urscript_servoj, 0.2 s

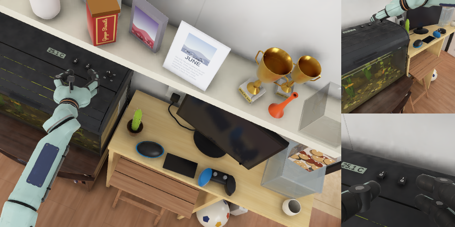R joints -59 50 -61 70 40 29 55, 842 52 1177, 84 25 -48, 29 -96 0, 46, tips 0 -35 177, 15 33 178, -15 34 179. L joints -27 -39 -27 113 -4 67 20, 391 316 1262, 67 -63 -40, -65 -75 8, 152, tips 0 92 177, 15 -91 178, -15 -91 178. Torso joints 389. Camera 334 -268 2243, 43 -2 -90, 35 -92 19
servoj([-1.0273, 0.8811, -1.0688, 1.2165, 0.6910, 0.5091, 0.9548]) # right
rq_move(177) # right
set_thumb([0.000, -0.035, 0.177]) # right
set_index([0.015, 0.033, 0.178]) # right
set_middle([-0.015, 0.034, 0.179]) # right
servoj([-0.4660, -0.6820, -0.4708, 1.9755, -0.0698, 1.1680, 0.3490]) # left
rq_move(0) # left
set_thumb([0.000, 0.092, 0.177]) # left
set_index([0.015, -0.091, 0.178]) # left
set_middle([-0.015, -0.091, 0.178]) # left
set_torso([0.389])

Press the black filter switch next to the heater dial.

servoj([-1.1939, 0.8972, -1.2260, 1.3431, 0.6169, 0.4655, 1.1614]) # right
rq_move(143) # right
set_thumb([0.000, -0.047, 0.177]) # right
set_index([0.015, 0.045, 0.178]) # right
set_middle([-0.015, 0.046, 0.179]) # right
servoj([-0.4650, -0.6813, -0.4694, 1.9739, -0.0698, 1.1672, 0.3506]) # left
